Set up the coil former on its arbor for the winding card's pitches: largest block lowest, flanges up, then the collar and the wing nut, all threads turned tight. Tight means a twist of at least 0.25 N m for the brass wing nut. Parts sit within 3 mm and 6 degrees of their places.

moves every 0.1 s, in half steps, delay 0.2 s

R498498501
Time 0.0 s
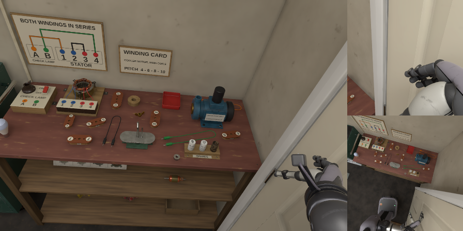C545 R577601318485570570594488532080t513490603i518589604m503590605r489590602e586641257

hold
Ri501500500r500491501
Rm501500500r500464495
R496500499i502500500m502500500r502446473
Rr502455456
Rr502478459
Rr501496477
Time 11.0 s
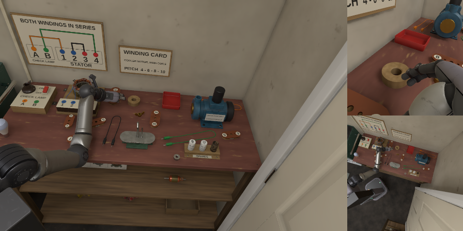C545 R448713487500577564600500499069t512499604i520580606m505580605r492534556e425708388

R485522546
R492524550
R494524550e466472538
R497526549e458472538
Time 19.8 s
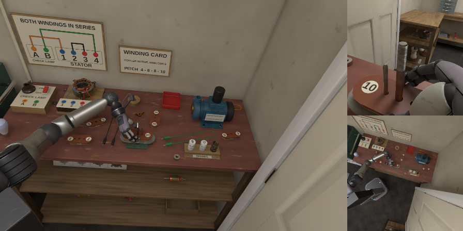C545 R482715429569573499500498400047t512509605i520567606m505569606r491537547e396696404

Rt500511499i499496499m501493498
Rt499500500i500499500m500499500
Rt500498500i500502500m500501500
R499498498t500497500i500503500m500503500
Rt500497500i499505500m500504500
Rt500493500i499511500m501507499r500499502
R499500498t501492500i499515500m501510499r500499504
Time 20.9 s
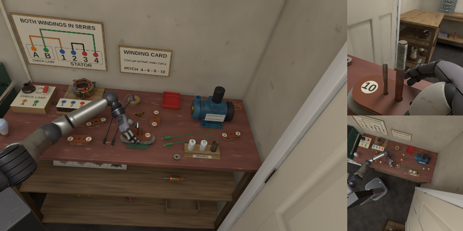C545 R482715429568573499500498400071t512498605i520583605m505581605r491535550e396696404

Rt500501500r500500505
R494490498500498500500r501500505
R485474496500494500500
R488444492500484500500
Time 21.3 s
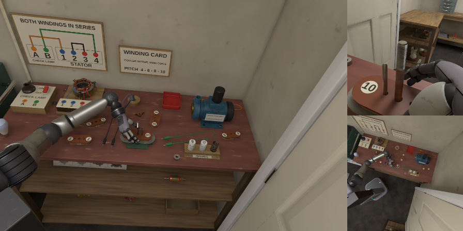C545 R482715429568573499500498400070t513498605i520580605m505581605r491534556e396696404

R499414487500470500500r500500498
R525394484503454497500r499500497e480500498
R554386484505440491500e492502498
R577390491506428485500e508500500
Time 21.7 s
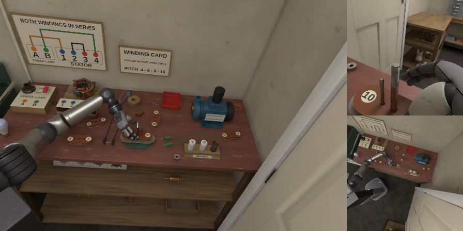C545 R481706428568573506511498401069t513499605i520580605m505581606r492534558e392695404

R593400501508420479500e521494506
R597422523510416480500e534488512
R595454552508414486500e551482517
R581492575501414496500
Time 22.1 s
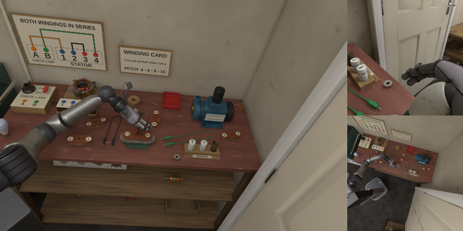C545 R493689428564568536549500413069t513499605i520580605m505581606r491534556e392695404

R557530591490416507500
R531560596477418514500
R508582598468420518500
R490594593467426515500
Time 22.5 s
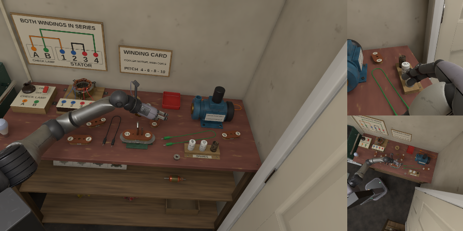C545 R505688441541568561583499445069t513499605i520580605m505581606r491534556e400692406

R480596586470436510500
R476588570479452507500
R478572554489468503500
R484550535495480503500
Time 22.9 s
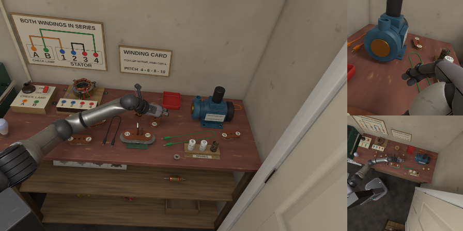C545 R504703456511581558598499482069t513499605i520580605m505581606r491534556e408691406

R491528518
hold
hold
hold
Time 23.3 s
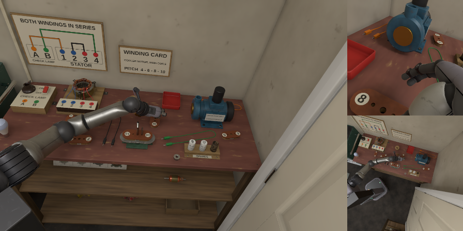C545 R501711462504583556600500493069t513499605i520580605m505581606r491534556e410692405

hold
R501504504t500501500i500499500
R503510511t500508501i500496501m500496500r500500498
R503524513t500502500i500499500m500499500r500500499
R503536513t500509501i500495501m500495500r500500499
R501546511501502498500t500499499i500499499m500499499r500500501
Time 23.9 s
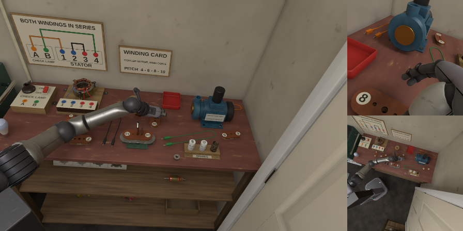C545 R501712462503583556600500493068t513499605i520580605m505581606r491534556e410692405

R499548512t500504500i500499500m500496500r501500500
R499546510t500496499i500501499m500501500r500500501
R498538508
R498526506m500501500
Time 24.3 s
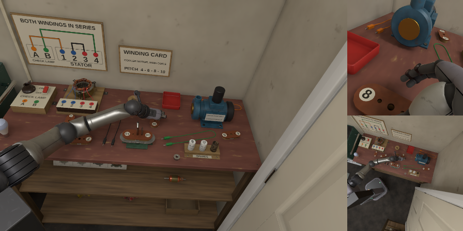C545 R502718465504583556600500493059t513505605i519576606m505577605r491534555e411694404

R499516504
R499508502
hold
hold
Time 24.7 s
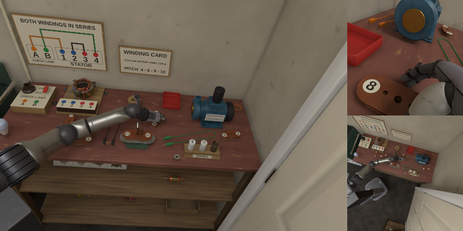C545 R502725466504583556600500493062t513502604i520577605m505577605r491534556e412695404

hold
Rt500505500i500495500m500496500
R497498497499498502500t500513500i500487500m500488500
Ri500487500m500488500
Rt500512500i500488500m500488500
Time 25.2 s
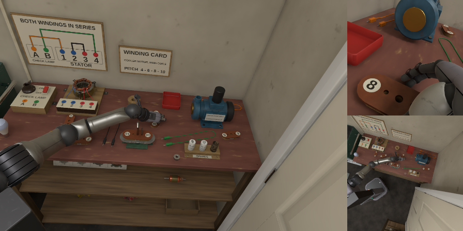C545 R502725467505583556600500493061t513502604i519576605m505576605r491534556e412695404

Rt500503500i500499500m500500499
Rt501512499i499495500m500499499r500500498
Rt502521497i499491499m500496498
R498494499500502500500t502522496i499489498m500493498r500500497
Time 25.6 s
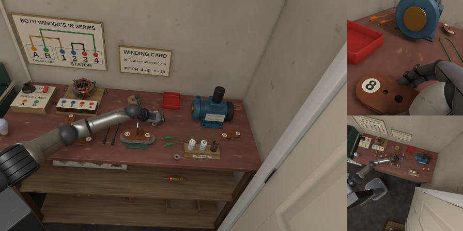C545 R502725466503583556600500493045t512508605i520568606m505565606r491534556e412695404

R499476498500506500500t502522496i499485498m500490498
R495452495502514499500r500500498
R490424485509530498500r500500498
R482404476518548497500t502522496r500500498
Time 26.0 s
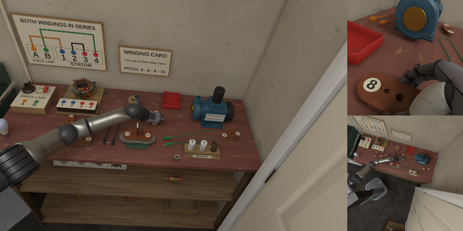C545 R502725466504583556600501492043t512512604i520569605m505566605r491534553e412694404

R475394464529566492500
R467394455539580486500r500500498
R461398445538588482500
R457404440530594482500
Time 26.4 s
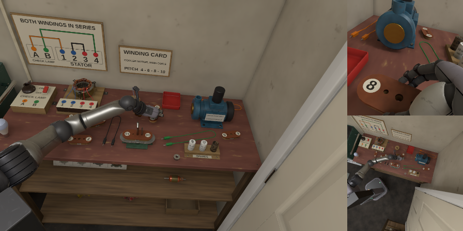C545 R500711463518578559595500470043t512511605i520569605m505565605r491534551e405692406

R455412433515598492500t503522496r500501498
R452418426500600506500
R451428415492600521500
R450438407489596530500
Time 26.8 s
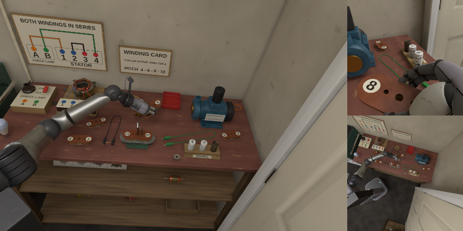C545 R495695454554565554569503428043t512511605i520569605m505565605r491534549e396691407

R449456402494586529500i498485498m500493499r500501499
R450476405497572524500
R461504426499554516500
R473524449499536510500
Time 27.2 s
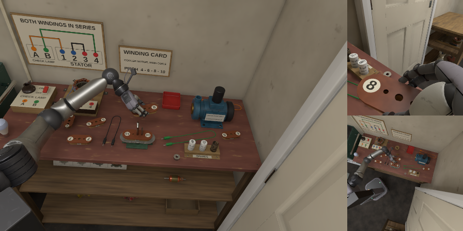C545 R489686441564573522528505404043t513511605i520569605m505565605r491535548e398681411

R485526473
R493516488499508502500
hold
hold
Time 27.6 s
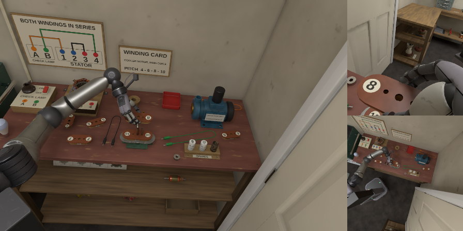C545 R483687429561579503497506400043t513511605i520569605m505565605r491536547e398680411

hold
hold
R498502499498500499500
R498506499494502500500
R498510499e501494502
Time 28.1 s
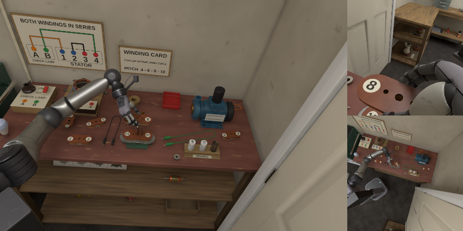C545 R482688428561579502496506400043t513511605i520569605m505565605r491536547e398680411

R498510499e497490503
R498508499
R498506499
R499506498
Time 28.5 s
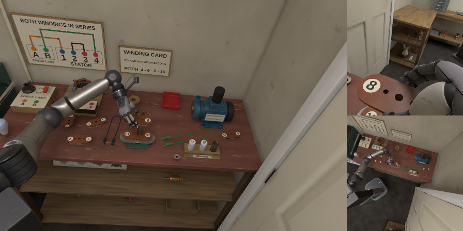C545 R482690429561579499495503400043t513511605i520569605m505565605r491536547e398680411

R499506498
R499508498
R499510498
R499512498
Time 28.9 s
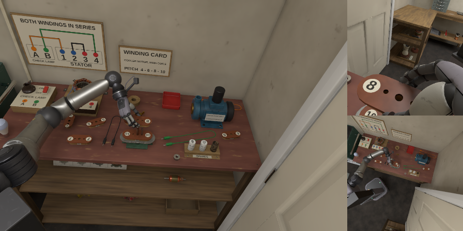C545 R482691429561579499495503400043t513511605i520569605m505565605r491536547e397680411

R499514498
R499514498
R497512497503500497500
R495510496505500495500
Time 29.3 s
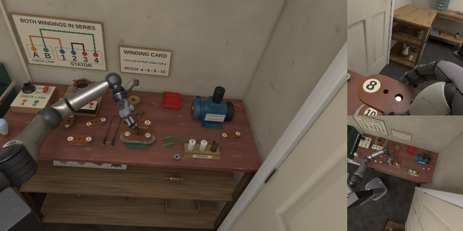C545 R482694428561579499495503400043t513511605i520569605m505565605r491536547e397680411

R493510494507498491500
R493512494507498491500
R493512494
R495512496
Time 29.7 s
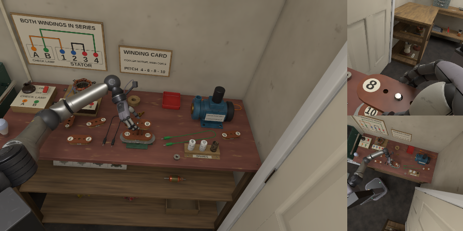C545 R482696428563577501495506400043t514511605i520569605m505565605r491536547e396682410

R495512496t500523496
R497512497
R497510497
Rt499523495m500495499
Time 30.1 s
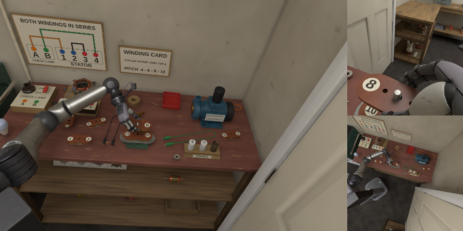C545 R482698428565576503496507400043t515510605i520568605m505564605r491536547e394684409

hold
hold
R498512499499502504500
R498526499496502505500
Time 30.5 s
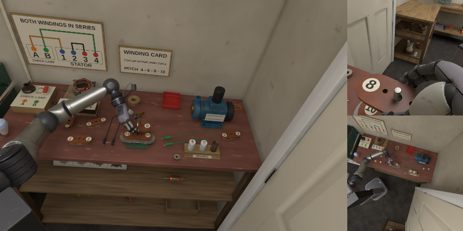C545 R482699428565576503496507400043t514510605i520568605m505564605r491536547e394684409

R499542502493500509500
R501548502493500509500
R500548500
R500540500
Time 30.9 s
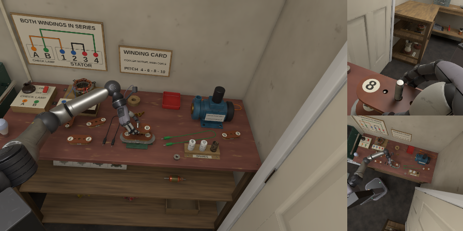C545 R482703428563577501495505400043t513511604i520568605m505565605r491536547e395685409

R498528499
R498518499
hold
hold
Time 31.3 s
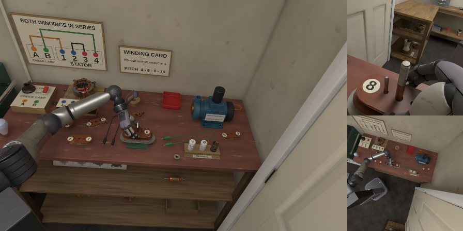C545 R482710429561579500495503400043t512511604i520568605m505565605r491536547e396686409

R499500498
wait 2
Rt501512499i499493499m500497499
Rt500501500i500500501m500499500
Rt500499500i500502500m500502500
Rt500497500i500503500m500503500
Rt500497500i500504500m500504500
Rt500492500i500507500m500509500r500500502
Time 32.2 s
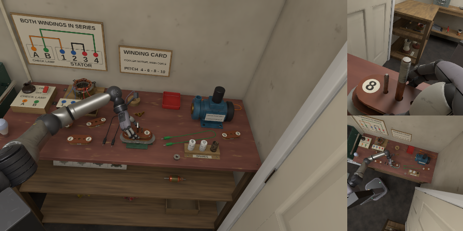C545 R482711429561579500495503400046t512509604i520570606m505566605r491536547e396687408

Rt500492500i500507500m500510500r500497504
Rt500494500i500504500r500498507
Rr500499505
Rr501500505
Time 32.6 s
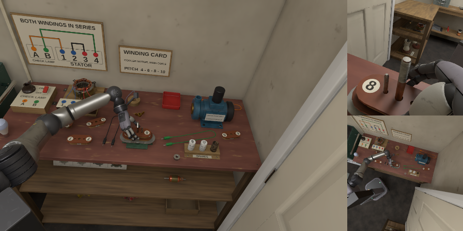C545 R482711429561579500495503400062t512502605i520577606m505575606r491534549e396687408

Rt501501500r501500506
Rr500500506
R492492500r500501505
R479478500r500501504
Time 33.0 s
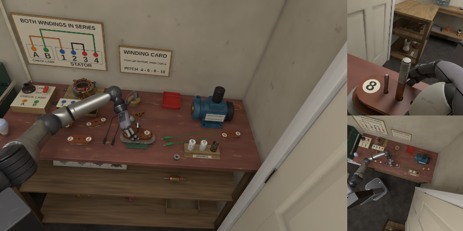C545 R482711429561579499495503400064t512500605i520578606m505578605r492533556e396687409

R465450500499500496500r500501501
R454420500497500489500r500500498
R452398499495500495500r500500496
R459386499495500509500e482444518
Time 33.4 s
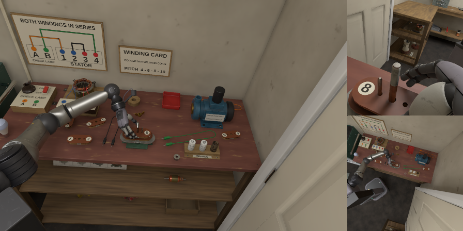C545 R479707429562579499495503400064t513501605i520578606m505578605r492534560e394686409

R470394498496500520500r500500498e493420525
R480412496497500518500e494422521
R487438496e494444513
R491464495499500504500
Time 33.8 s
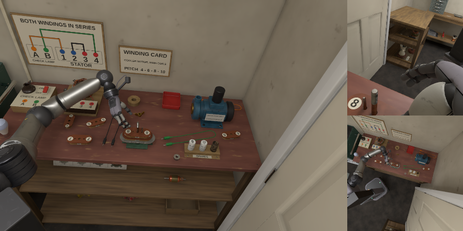C545 R472690429558581498495501400064t513501605i520578606m505578605r492534556e390679411

hold
R499494498
hold
hold
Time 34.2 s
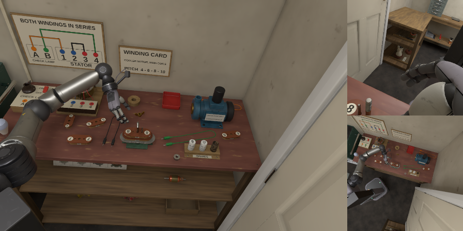C545 R471684428556583497495500400064t513501605i520578606m505578605r492534556e389672412

B498498499
B494493496
B488485491
B481476486
B475468482
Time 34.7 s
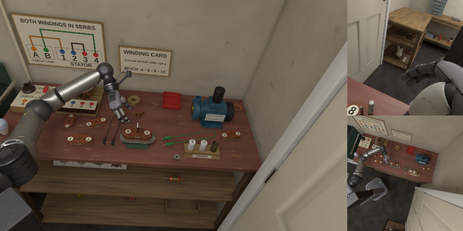C545 R473683428556583497495500400064t513501605i520578606m505578605r492534556e391672413

B469462478
B465457475
B461453472
B458450470
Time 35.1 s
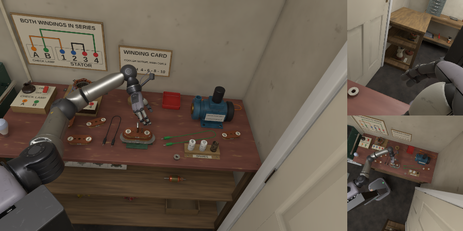C545 R499684428556583493489500401064t513501605i520578606m505578605r492534556e412672416

B456448468
B456447468
B456447469
B457449470
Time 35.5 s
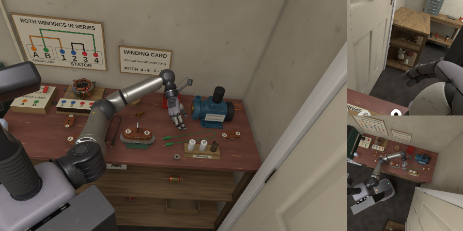C545 R537684423555583488480500402064t513501605i520578606m505578605r492534556e448672419

B460452471
B464457474
B469462477
B474468481
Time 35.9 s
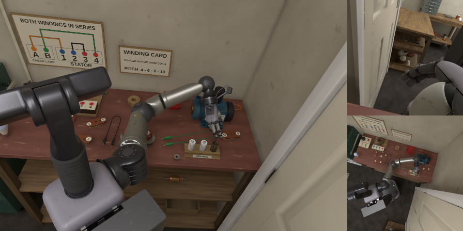C545 R575684415553583484471500404064t513501605i520578606m505578605r492534556e486672420

B480475485
B486482490
B492490494
hold
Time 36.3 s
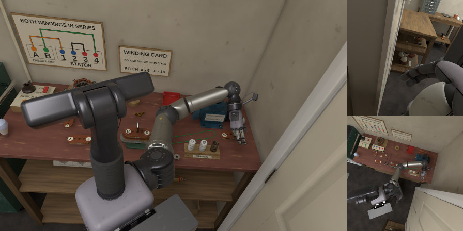C545 R595684410552583481467500406064t513501605i520578606m505578605r492534556e511672418

hold
hold
hold
hold
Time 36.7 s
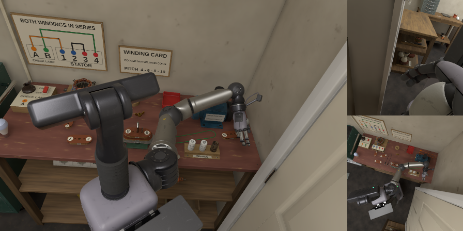C545 R599684408552583481466500406064t513501605i520578606m505578605r492534556e515672417

hold
hold
hold
R484504506501508502500t500503500i500497500m500497500e495486503
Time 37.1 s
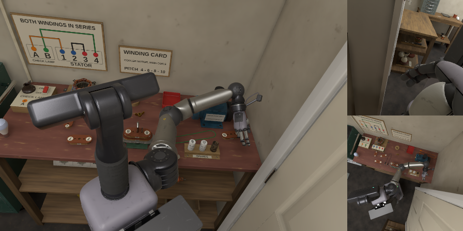C545 R599684408552583480466500406064t513501605i520578606m505578605r492534556e515672417

R469508514502516507500e492470506
R453514526508536515500e506436508
R447518533513554520500t500504500i500501500m500498500r500500499e527410506
R448520535516570523500t500511500i500497500m500495499r500500498e555392495
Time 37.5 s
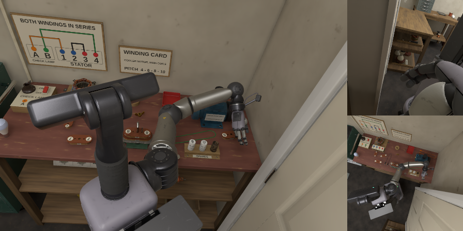C545 R596685410550584478461500408059t513503605i520575606m505575605r492534556e515670418

R452522536520580524500t499500500i500499500m501500500r500500499e574380481
R458524538523586523500t500497500m500501500e594370462
R463526542526592520500r500500501e604384448
R471530544529596516500t500497500e601418443
